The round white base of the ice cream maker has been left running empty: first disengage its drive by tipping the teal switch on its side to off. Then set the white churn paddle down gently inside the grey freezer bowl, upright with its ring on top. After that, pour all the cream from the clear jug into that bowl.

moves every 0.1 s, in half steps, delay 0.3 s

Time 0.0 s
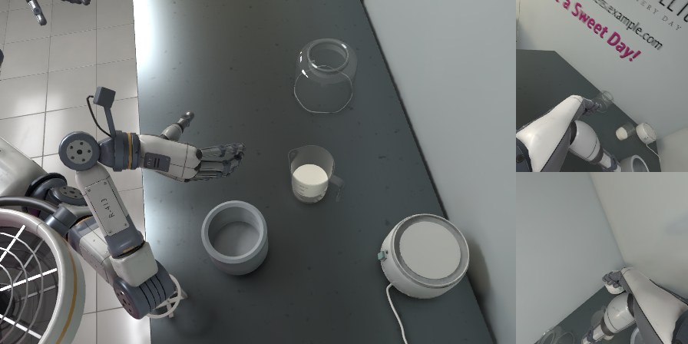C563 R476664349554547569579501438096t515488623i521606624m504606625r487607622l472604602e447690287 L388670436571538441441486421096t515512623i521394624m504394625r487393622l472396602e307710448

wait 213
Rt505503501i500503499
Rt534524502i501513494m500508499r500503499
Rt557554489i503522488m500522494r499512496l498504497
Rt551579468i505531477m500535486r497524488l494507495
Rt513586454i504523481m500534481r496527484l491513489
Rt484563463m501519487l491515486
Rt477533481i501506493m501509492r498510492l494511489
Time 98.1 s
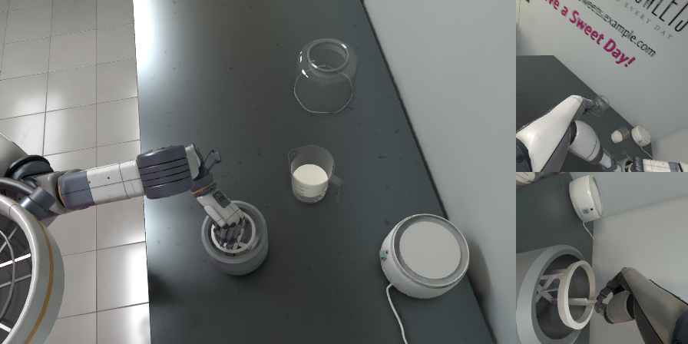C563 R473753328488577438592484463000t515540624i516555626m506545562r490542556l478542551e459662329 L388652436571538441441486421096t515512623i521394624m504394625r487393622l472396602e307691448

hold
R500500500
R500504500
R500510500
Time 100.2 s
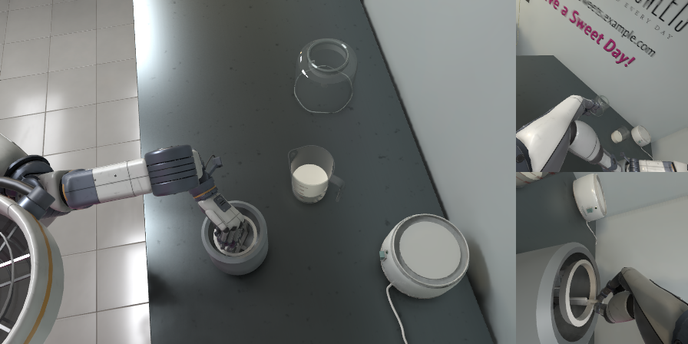C563 R473758328489578438592484463000t515539625i516557626m506545562r490543556l478542551e460666332 L388652436571538441441486421096t515512623i521394624m504394625r487393622l472396602e307691448

Rm500500504r500497504l501498504
Ri500499500m500500507r500497504l500499504
Rr500499505l501500504
Rm500500505
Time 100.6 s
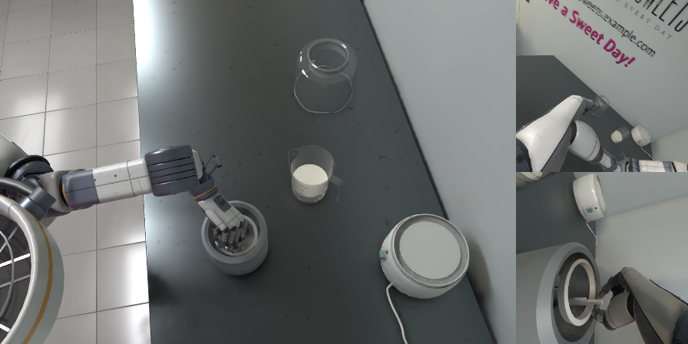C563 R473758328489578438592484463010t515530625i515565625m506543565r490543559l479540554e460666332 L388652436571538441441486421096t515512623i521394624m504394625r487393622l472396602e307691448

hold
Rl500500501
R500488500t500498500i500502500
R500466502
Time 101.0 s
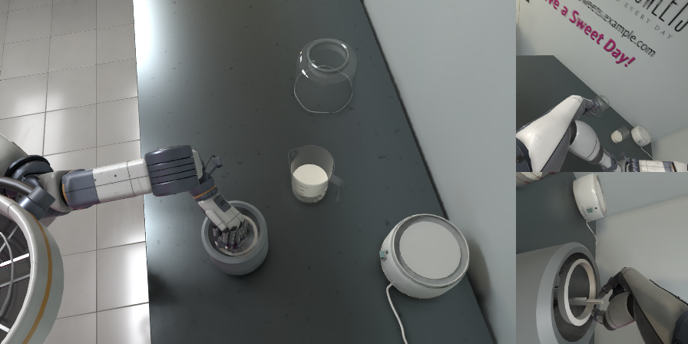C563 R473758328489578438592484463010t515529624i515565625m507543573r490540565l479539559e460666332 L388652436571538441441486421096t515512623i521394624m504394625r487393622l472396602e307691448

R498444509t500493500i500506500
R492430518498500502500
R490432521t500496500
R492450520
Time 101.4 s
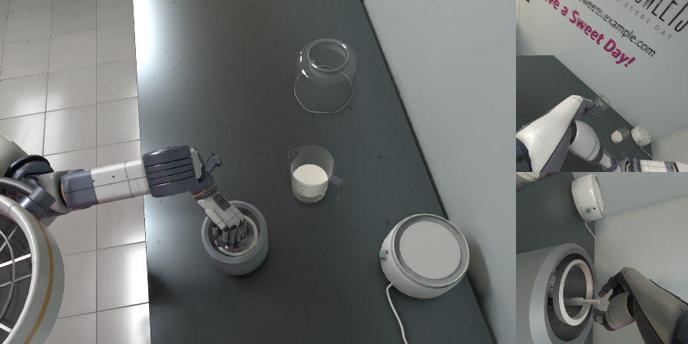C563 R473754328489578438591484463012t515528625i515566625m507543574r490540566l479539560e459663330 L388652436571538441441486421096t515512623i521394624m504394625r487393622l472396602e307691448

R495470513
hold
R500498502
hold
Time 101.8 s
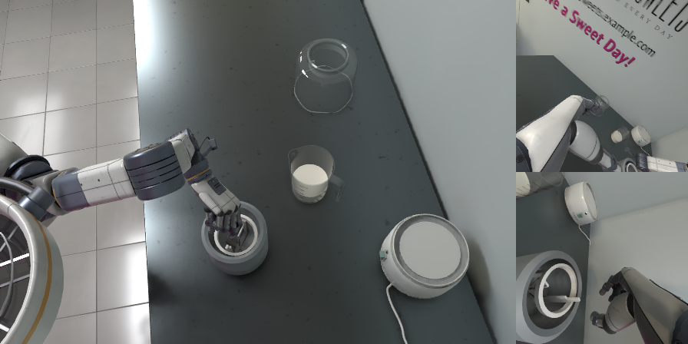C563 R472741332488577438592484463020t515522625i515571625m507543574r490540566l479539560e456655327 L388652436571538441441486421096t515512623i521394624m504394625r487393622l472396602e307691448

hold
Rt500498500i499504500m500500501
Rt500485501i500519499m499503510r500500506l500499501
Rt500464497i500538493m497527534r498507527l501499514
Rt500452487i505548485m497565538r496543547l497520540
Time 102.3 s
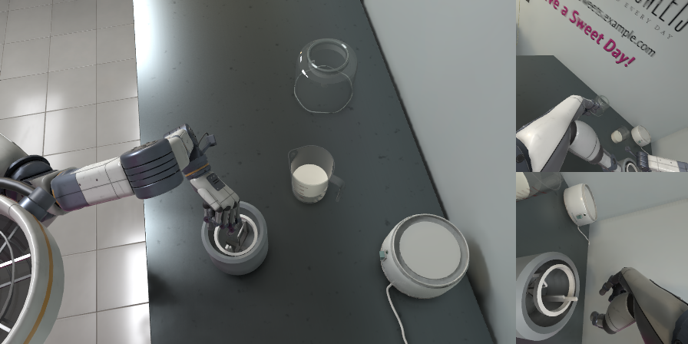C563 R471739333488577437592484463020t515522625i515571625m507543574r490540566l479539560e455654327 L388652436571538441441486421096t515512623i521394624m504394625r487393622l472396602e307691448

Rt499459482i506533486m499578519r498576535l492562538
Ri505519489m500554500r500574510l490581509
Rt500492493i502508494m501523494r499543493l493559486
Rt501497497m500509496r500516494l499524484
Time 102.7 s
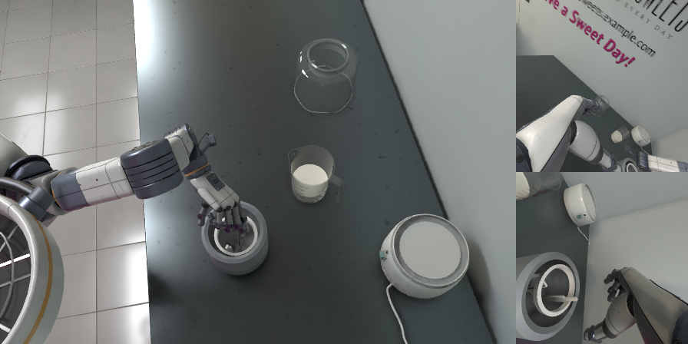C563 R471739333488577437592484463088t515487622i516610619m504571611r489550598l479539580e455654327 L388652436571538441441486421096t515512623i521394624m504394625r487393622l472396602e307691448

Rr499510495l501506493
hold
R502502502502500500500l500504496
R505504505506500499500t500500499m500501499r500501499
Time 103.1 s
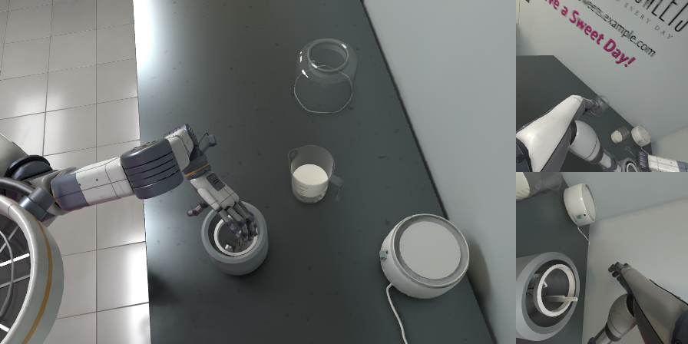C563 R471739333488577437592484463096t514465608i521628608m504626611r488623609l469618591e455654327 L388652436571538441441486421096t515512623i521394624m504394625r487393622l472396602e307691448

R510506506510500498500l499504495
R512510509514498497500e505512476
R517512512516498496500e507518468
R520514518520498496500e507522466
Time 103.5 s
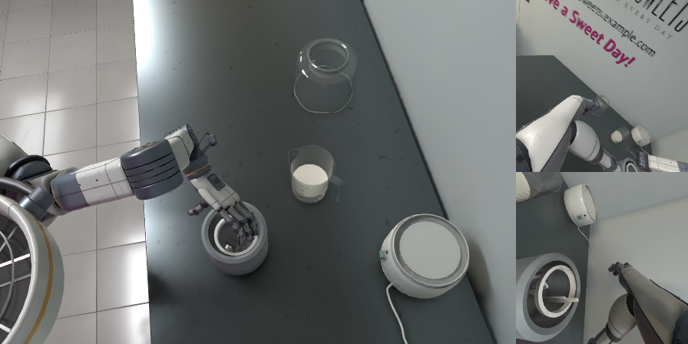C563 R472739333488578439592485463096t515464607i521629607m504630608r488631605l470622587e455654326 L388652436571538441441486421096t515512623i521394624m504394625r487393622l472396602e307691448

R523516521523496495500e504522464
R528516524527496494500e503528460
R531516526529498491500e504534454
R533516529533498490500e503542450
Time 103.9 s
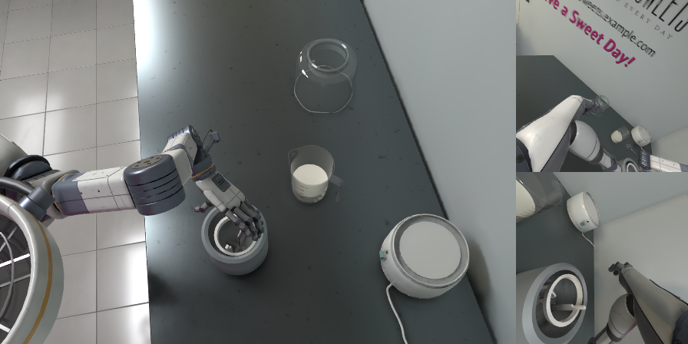C563 R476742336491585448592487462096t515464606i521629607m504631608r488631605l469625584e456658320 L388652436571538441441486421096t515512623i521394624m504394625r487393622l472396602e307691448

R536514533535498490500e501548449
R541510534536500488500e497552451
R541508534538500485500e494562448
R542506533539500483500e491568451
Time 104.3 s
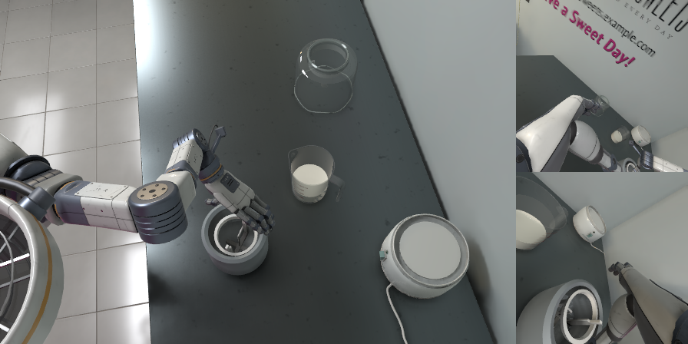C563 R482745342496594465592489462096t515464606i521629607m504631608r488631605l469625584e457665311 L388652436571538441441486421096t515512623i521394624m504394625r487393622l472396602e307691448

R544504533541502480500e488572456
R544500533541504480500e485580460
R544496531540506479500e480584468
R543494527538508479500e475592473
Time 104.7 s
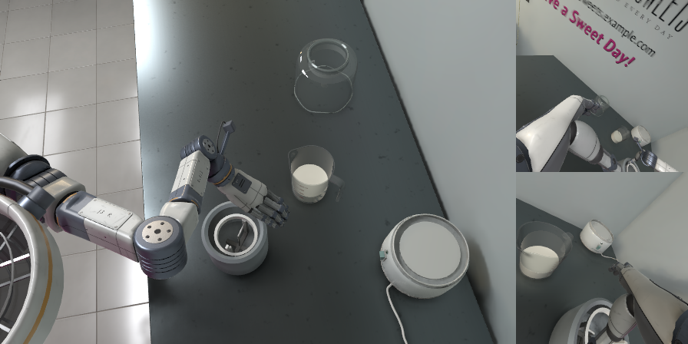C563 R492747351507600496591492459096t515464606i521629607m504631608r488631605l469625584e456677300 L388652436571538441441486421096t515512623i521394624m504394625r487393622l472396602e307691448

R542494521538510479500e471594482
R539494518536510477500e469590491
R536494512534512478500e465590498
R531494509532514478500e461590509
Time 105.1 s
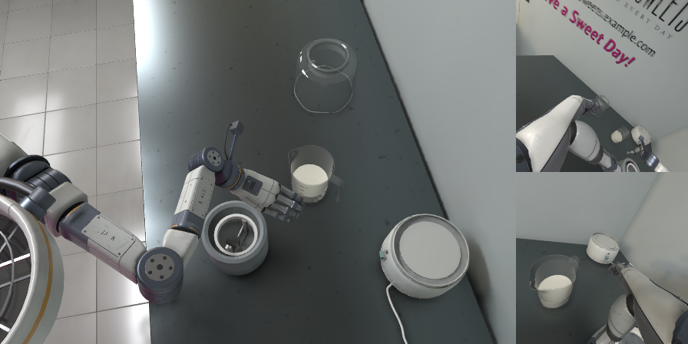C563 R503746358522594524588491453096t515464606i521629607m504631608r488631605l469625584e452696293 L388652436571538441441486421096t515512623i521394624m504394625r487393622l472396602e307691448

R528498508530516479500e459590518
R522500507527516482500e459584526
R517504504525516482500e456580533
R512506506523516483500e453574537
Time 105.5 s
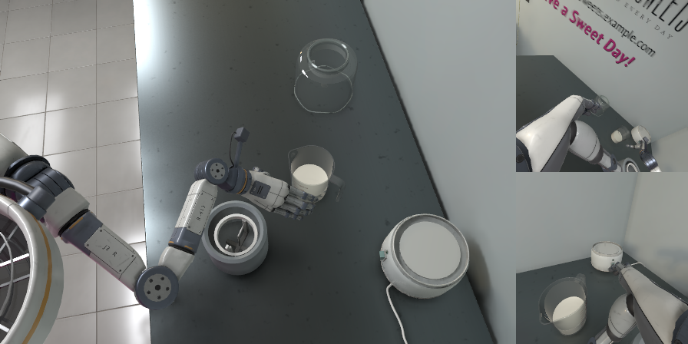C563 R512744361540580544582491443096t515464606i521629607m504631608r488631605l469625584e444715292 L388652436571538441441486421096t515512623i521394624m504394625r487393622l472396602e307691448

R507508505519516485500e453566546
R503508505518516488500e454560549
R498512509514514491500e455554553
R494514512512514491500e455546555
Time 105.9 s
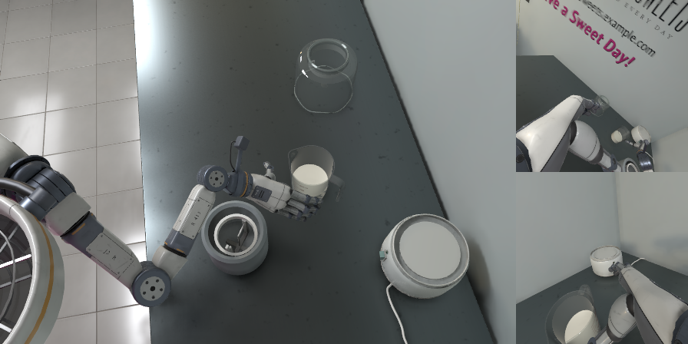C563 R516745362555565552573493432096t515464606i521629607m504631608r488631605l469625584e435732299 L388652436571538441441486421096t515512623i521394624m504394625r487393622l472396602e307691448

R492512512510514491500e457538555
R489512515509512494500e459532553
R487512515507510496500e462526550
R487512515505508497500e466520547
